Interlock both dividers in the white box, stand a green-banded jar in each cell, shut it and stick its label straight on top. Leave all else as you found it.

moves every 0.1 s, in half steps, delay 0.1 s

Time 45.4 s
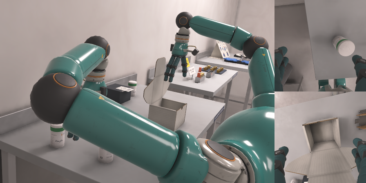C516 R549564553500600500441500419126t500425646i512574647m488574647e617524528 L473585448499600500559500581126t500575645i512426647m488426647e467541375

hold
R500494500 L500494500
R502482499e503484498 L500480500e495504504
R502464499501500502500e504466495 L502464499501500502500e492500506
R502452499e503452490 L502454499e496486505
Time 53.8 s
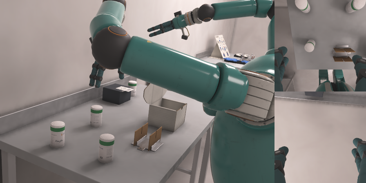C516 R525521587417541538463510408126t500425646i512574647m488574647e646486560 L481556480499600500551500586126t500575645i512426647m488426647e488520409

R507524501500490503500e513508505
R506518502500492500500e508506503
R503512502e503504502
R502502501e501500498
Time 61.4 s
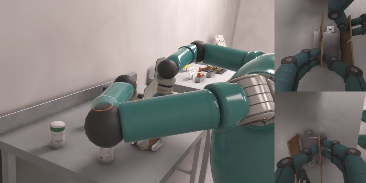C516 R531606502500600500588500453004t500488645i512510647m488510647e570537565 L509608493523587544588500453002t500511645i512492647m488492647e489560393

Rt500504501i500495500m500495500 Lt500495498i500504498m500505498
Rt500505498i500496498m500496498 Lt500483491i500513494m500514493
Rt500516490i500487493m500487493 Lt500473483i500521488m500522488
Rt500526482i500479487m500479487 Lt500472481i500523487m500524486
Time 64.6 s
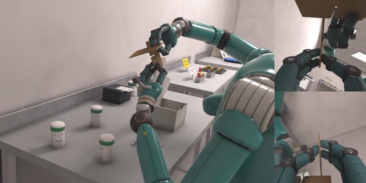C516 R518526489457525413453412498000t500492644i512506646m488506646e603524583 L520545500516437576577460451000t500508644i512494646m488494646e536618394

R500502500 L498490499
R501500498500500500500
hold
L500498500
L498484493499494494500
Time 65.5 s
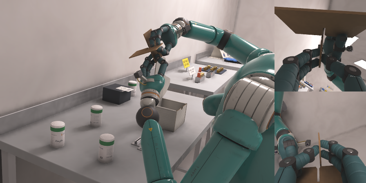C516 R519526489457524413453412499000t500492644i512506646m488506646e603523583 L519538497506434575577456455000t500508644i512494646m488494646e536618394

R500500500502502501500 L489506476501498498500
L489506476
R502500501503504500500e507484498 L489508476504498498500
R502498501506510499500e518462494 L490510477509496495500
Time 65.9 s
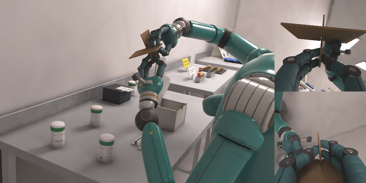C516 R518526489456525414453412498000t500492644i512506646m488506646e604522583 L516538492504434575577455455000t500508644i512494646m488494646e538618390

R503498500507514501500e525446491 L492508478513494493500e556520513
R503498500506512502500 L492508478511494493500e547516509
R500502503504508501500e515470494 L489512476507496495500
R500498503503504500500 L489508476504498498500
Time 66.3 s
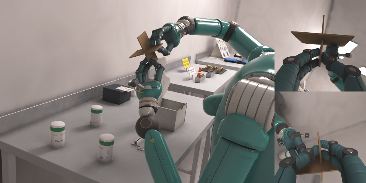C516 R519526488449528419453412499000t500492644i512506646m488506646e607513581 L514540487499429570577455455000t500508644i512494647m488494646e548622391

L490506477t500473483i500525485
L494504485
hold
L497502498
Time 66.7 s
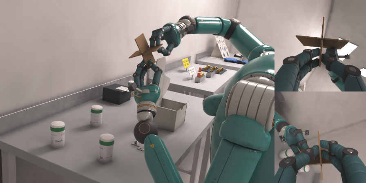C516 R519526488448529419453412498000t500492644i512505646m488506646e608511581 L513541483498428569577455455000t500508644i512494647m488494646e550622390

hold
Lt500479488i500519490m500518491
Rm500476486 Lt500492497i500507497m500506498
Lt500501500i500499500m500499500
Lt500502500i500498500m500498500
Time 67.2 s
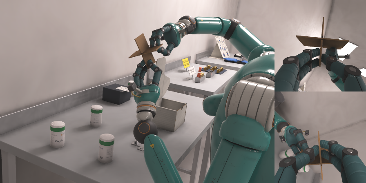C516 R519526488448529419453412498000t500492644i512505646m488506646e608511581 L512541483498428569577455455000t500508645i512494647m488494646e550622390

Lt500502499i500497499m500497499
Lt500503499i500497499m500496500
Lt500512500i500487499m500487500
L500500500t500510501
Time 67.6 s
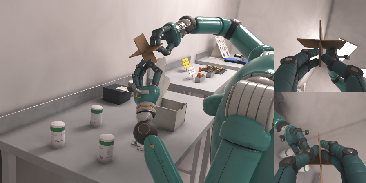C516 R519526489448529420453412498000t500492644i512506646m488506646e609511581 L512542482497427569577455455004t500512644i512490647m488491646e551622390

Li500492500
hold
Lt500501500
hold
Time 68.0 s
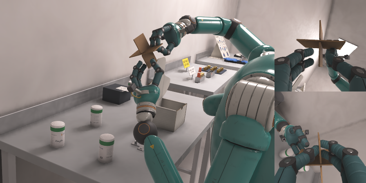C516 R519526489448529420453412498000t500492644i512506646m488506646e609511581 L512542482497427569577455455025t500521645i512479647m488480646e551622390

L500504497
L502520481
R502502501503500500500 L503536467501504498500
R512514514511498499500e517484498 L509540472501520496500
R524528534522494494500e534476499 L514534488499534492500
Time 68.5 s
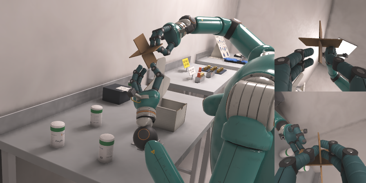C516 R519526489448530420453412498000t500492644i512506646m488506646e609510581 L512546479498427569576454454025t500522645i512479647m488479646e556623387

R538544555533492490500e544478499 L513518503499530492500
R550554569544490489500e547482499 L510502513499522494500
R557564580551486487500e548484500 L510494523499524494500
R561568584554486484500e541484496 L513488533501532493500
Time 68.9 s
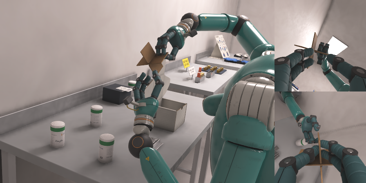C516 R527536500455551427449418474000t500492644i512506646m488506646e618506581 L515550478508427568562450440025t500522645i512479647m488479646e553622384

R561570584556486483500e535490497 L515484540500540490500
R559572584556486483500e527494498 L520484549500548487500
R561572584555486485500 L528476568496568482500
R563572582555486485500 L537474585489586479500
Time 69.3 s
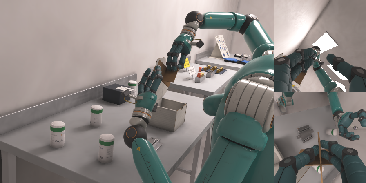C516 R540552519469581450446442440000t500492644i512506646m488506646e626504580 L519547487522426563538447424025t500522645i512479647m488479646e541620390

R560572582557486486500 L542478589476592479500e385442575
R556572582555486485500 L540484585465592483500
R540570572547488486500 L540490579457588487500
R519564560536490490500 L538496575450584489500
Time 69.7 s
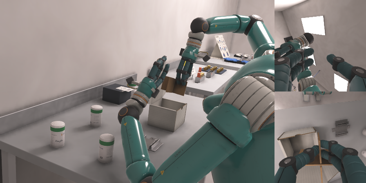C516 R554568538482597485449478417000t500492644i512506646m488506646e631505580 L529543505550430550476433430025t500522645i512479647m488479646e518608407

R492552542519494495500 L532508573439578493500
R476538524507498498500e470502502 L525516568428570497500
R479520511 L513522561420560501500
L501528557414550503500
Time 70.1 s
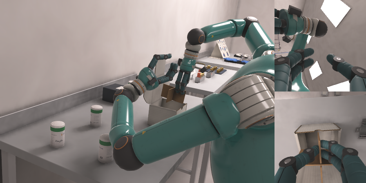C516 R554580548488599501452495412000t500492644i512506646m488506646e626507581 L536544521574446541445417490025t500522645i512479647m488479646e502588423

R500500500 L486530553408534504500
L470532548403518508500e464382523
L446522539405498507500e466378501
L430506531414480509500
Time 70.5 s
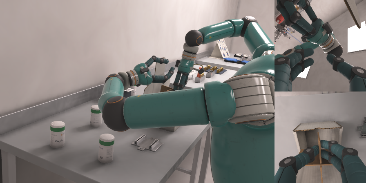C516 R553581549488599501452495412000t500492644i512506646m488506646e625507581 L534552532586479546453434559025t500522645i512479647m488479646e493564432

L434500522434474507500
L448494515454478504500
L473498509475486503500
L492498504
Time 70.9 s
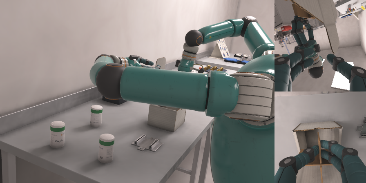C516 R553581549488599501452495412000t500492644i512506646m488506646e625506581 L519553538578510562444467576025t500522645i512479647m488479646e489543429

hold
hold
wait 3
L503500500
hold
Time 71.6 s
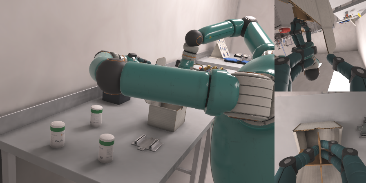C516 R553580549488599501452495412000t500492644i512506646m488506646e626506581 L518553538576513563442469576025t500522645i512479647m488479646e489541428

hold
hold
R493514505493494492500 L506500512499500502500
R489530511488488486500 L511500524500500503500
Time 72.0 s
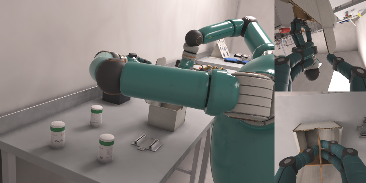C516 R553581549488599500453495412000t500492644i512506646m488506646e626506581 L519553539576513563442469576025t500522645i512479647m488479646e489541428

R491548511491492488500i500479489m500476486 L515500532502500504500
R496560505 L517498534502500504500
R497566500 L517496534503500505500
R500566500499500502500 L517498534503500505500
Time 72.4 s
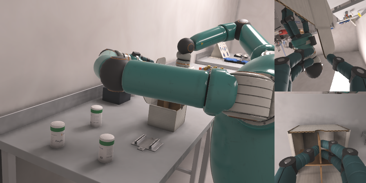C516 R552592550495600495457493410000t500492644i512506646m488506646e620510582 L522553546576515563444467576025t500522645i512479647m488479646e490541434

R500560500 L514498531502500504500
R500554500 L512498527502500507500
R500544500e480512500 L504500518510500520500
R500532500 L493502509520498536500
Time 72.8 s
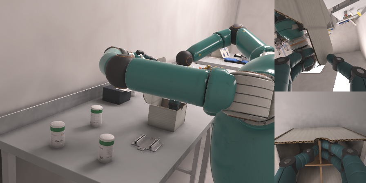C516 R552605550495600494457492410000t500492644i512506646m488506646e616516584 L525552552575518563446461575025t500522645i512479647m488479646e493540441

R500516500 L484502508526498548500
L475504513528500552500
L457520522522500543500
L445534528519500538500e511504524
